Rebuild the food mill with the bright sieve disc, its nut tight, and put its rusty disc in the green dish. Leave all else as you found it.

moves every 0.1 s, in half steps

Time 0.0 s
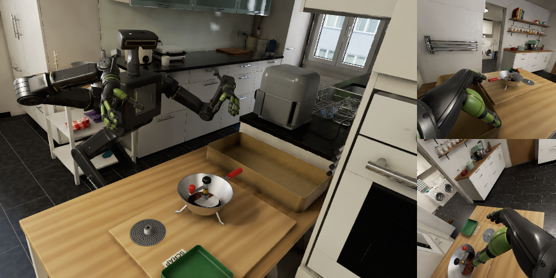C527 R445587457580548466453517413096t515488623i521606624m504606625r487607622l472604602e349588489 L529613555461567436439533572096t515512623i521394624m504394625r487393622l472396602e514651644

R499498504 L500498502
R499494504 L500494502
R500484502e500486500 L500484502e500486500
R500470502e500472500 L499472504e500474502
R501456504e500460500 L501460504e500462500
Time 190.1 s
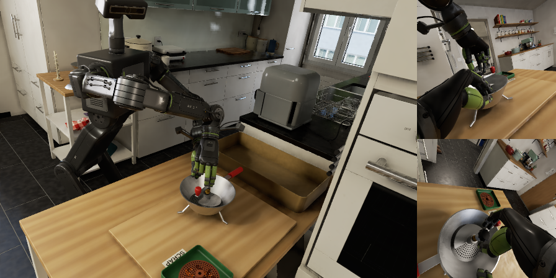C527 R517635447500600500506500400039t515520624i524574626m506575625r490541562l478540555e450563440 L505647468484570430457559569000t516459624i524445625m505449625r490457556l478458550e495625594

R497500503502394500500r500500502 Lm500512493
R497498503502394500500r500500502l501499503e423494445
R498498501502394500500r500500502
R498498501502398500500r500500502l500500502 Li499504499m496514491
R498498501502404500500r500500502e442508469
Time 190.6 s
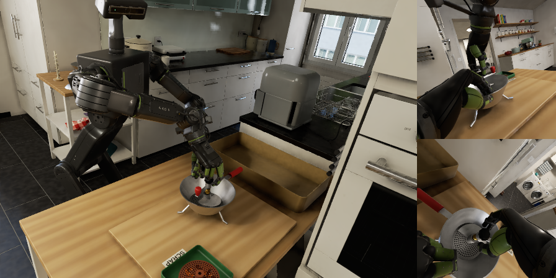C527 R517635447500600500586500450038t515520624i524574626m506573625r490540565l479539559e430563426 L505648468484570431457558569000t517459624i524445624m509449625r490457556l478458550e495625594

R498498501502416500500
R500498500502428500500
R500500500502436500500
R500496500500438498500
R500496502500438498500
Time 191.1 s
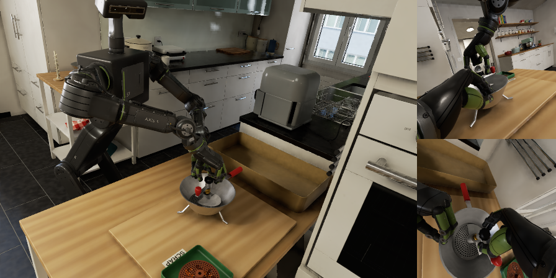C527 R517635447500600500599500515038t515520624i524574626m506573625r490540566l478539560e423565422 L505648468484570431457558569000t517460624i524445625m508449625r490457556l478458550e495624594

R500498502500436500500e505556495
R500498502500434500500
R498498501500426500500e527566509 Le502498499
R499496504500416500500
R497498503502420500500
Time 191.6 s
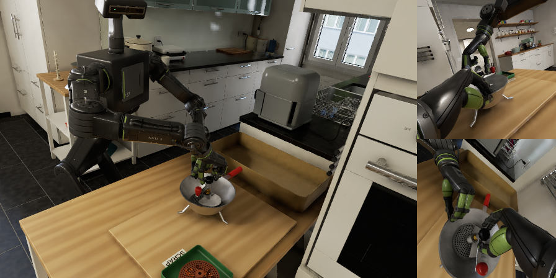C527 R517635447499600499569501572038t515520624i524574626m506573625r490540566l478539560e428580424 L505648468484570431457558569000t517460624i524445625m508449625r490457556l478458550e495624594

R501494504502434499500
R499496504500456498500
R500498502498480500500
R498496501
hold
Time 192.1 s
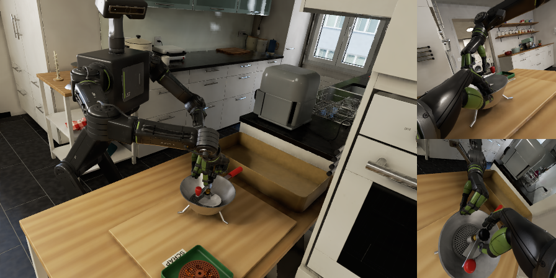C527 R517635447500600500541500591038t515520624i524574626m506573625r490540566l478539560e436582428 L505648468484570431457558569000t517460624i524445625m508449625r490457556l478458550e495624594

Rt500501500i500498500
R500498502t500511500i500487500m500489500
R500500502
R499500504500514500500t500511500i500493499m500489500
R498500501500538500500t501505498i499496498m500498498
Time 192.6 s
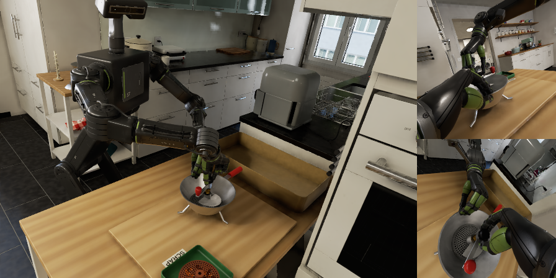C527 R517635447500600500545500589024t514526625i525565626m507566626r490540566l478539560e435582427 L505648468484570430457558569000t517460624i524445625m508449625r490457556l478458550e495624594

R496502501498562500500t503520493i498490496m499493496r500500497l501501498
R498500501498578500500t504532487i497484495m499486493e447474474
R497498503498584500500t505533486i497482494m499484493l501500497e457444481 Le502496499
R497498503499578498500t504533486i497481493m499483493r500500497l501500497e473434491
R498498501500570498500
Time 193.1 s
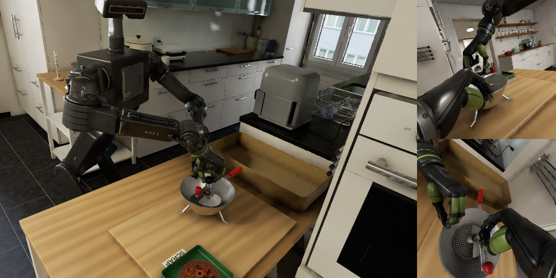C527 R517635447500600499590500543021t515529624i525564625m506567625r490540563l479539557e423572422 L505648468484570430457558569000t517459624i524445625m508449625r490457556l478458550e495624594

R498498501500566500500m499482493r500500497l500500498
R498500501500566502500i496482494r500500497l500500498
R497500503500568500500
R497498503498570500500t505533486r500501497l500501498
R500498502498574500500
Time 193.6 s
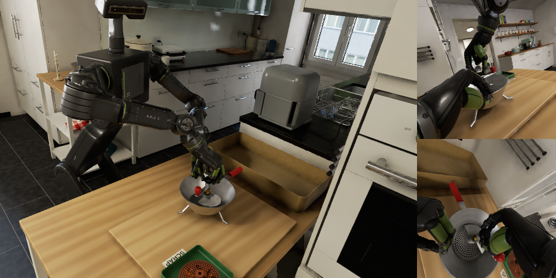C527 R517635447500600500599500483021t514529624i525564626m505567625r491540559l479540554e424566423 L505648468484570431457558569000t517459624i524445625m508449625r490457556l478458550e495624593

R500500502500590500500
R500498502500604500500i496481493r499501498l500501498
R500498502498610501500e585494548
R500498502498614501500
R500498502498614500500r500502499l500501499
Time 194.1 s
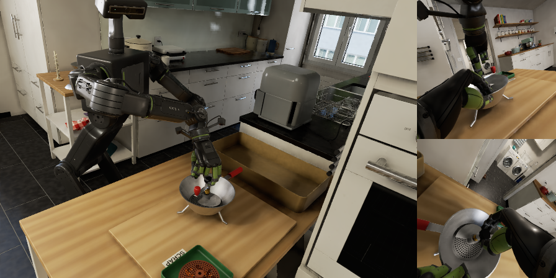C527 R517635447500600500545500411021t514529624i524564625m505566625r490542556l478541551e442565432 L505648468484570431457558569000t517459624i524445625m508449625r490457556l478458550e495624593

R498496501498610500500e577512563
R498496501498588500500
R497496503498562500500
R497496503500532500500
hold
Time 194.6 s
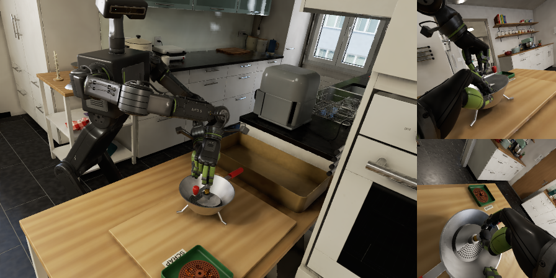C527 R517635447500600500477500403021t510529623i524564625m505568626r490543555l478542550e454569443 L505648468484570431457558569000t517460624i524446625m508449625r490457556l478458550e495624594

Rt510532486m500481491
hold
Rt508524492i498487496m500486494 Lt499487495i499502499m497510495
Rt502507499i499496499m500496499 Lt500496499i500501500m499503499
R499488504t500499500i500501500m500501500 L498496500t500501500i500499500m500499500
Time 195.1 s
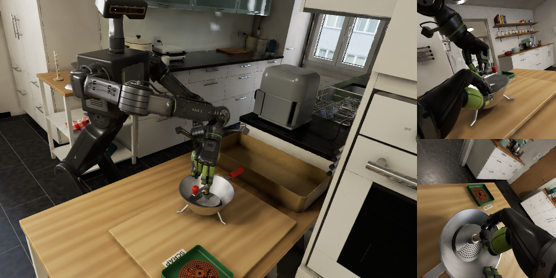C527 R517635447500600500476500403023t510528624i524564626m505568626r490543555l478542550e455569443 L505647468484570431457558569000t517461625i524445625m507448625r490457556l478458550e495624594

R499468504t500497500i499503500m500503500 L498494500t500503500i500496500m501497500
R496446501498496500500t500494500i499506500m500504500 L499490504t500505499i500494500m501493499
R483440494494482499500t502483500i499518499m500516499r500499502l500499501 L502480517t499518499i500482501m501480500r500501502l500501501
R470448486491466496500t503485501i500515500m501512500r500498506l501498505 L505470530t498528498i500477501m500475500r500502506l501502505
R456462477487450495500t504489501m501508500r500498505l501497505e434466450 L505464536t498520500i500483501m499480501r500502505l501503505
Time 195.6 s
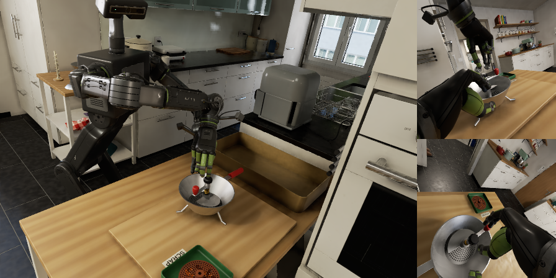C527 R513623445503600495494495400053t512513624i524581625m505583626r490542559l478540553e449563439 L506643472484570430457558569041t516482624i524425626m509427625r490459559l478460553e496623597

R449474473483440494500m501500500r500498507l501498506e416472442 L506458534t499510500i500491500m498490500r500503505l501501506
R445480472483436494500t502499500e404482441 L508450535t500500501m498497500r500502503
R443482471483434494500r500499505l500500503 L508440535t500499500r500501503l500500503
R443484471483434494500r500500502 L510434533t500499500
R443484471483434494500r500500502l500500502 L510428533r500500502l500500502
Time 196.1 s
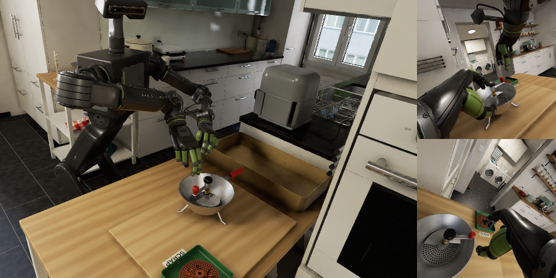C527 R499618436516597483550477417055t515512624i524582626m506582626r490540566l478539559e421559423 L509628481484570430457559569050t515486624i524421626m506421625r490461564l478461559e501614606

R445484472483436494500 L510428533r500499502
R450484477483442494500 L509432531
R461486482487454495500 L508440527e517446523
R472490487491470496500 L505454522e512456517
R487494495497484497500 L505476514e506476508
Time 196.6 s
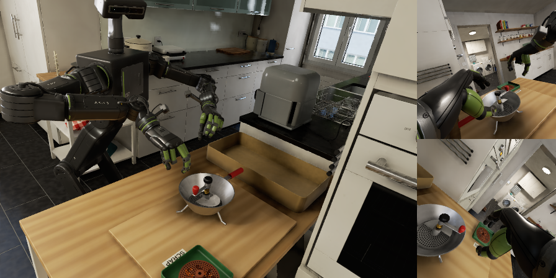C527 R489615430529594480578465448055t515511624i524582626m506582626r490540566l478539560e389570417 L511613487484570430457559569050t515486624i524421626m506421625r490460566l478461560e506601613

Le502492500
R500498502500500500500
hold
hold
hold
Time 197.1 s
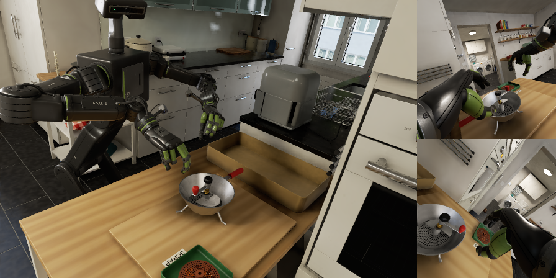C527 R489615430529594481578465448055t515511624i524582626m506582626r490540566l478539560e387571417 L511613487484570430457559569050t515486624i524421626m506421625r490460566l478461560e506600614

hold
hold
hold
hold
hold
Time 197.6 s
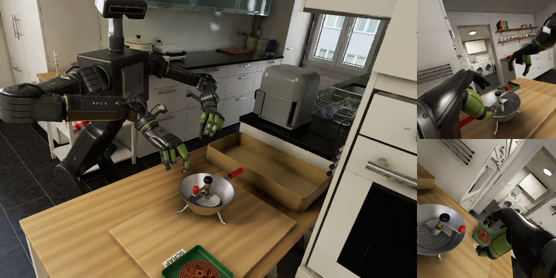C527 R489615430529594481578465448055t515511624i524582626m506582626r490540566l478539560e387571417 L511613487484570430457559569050t515486624i524421626m506421625r490460566l478461560e506600614

done
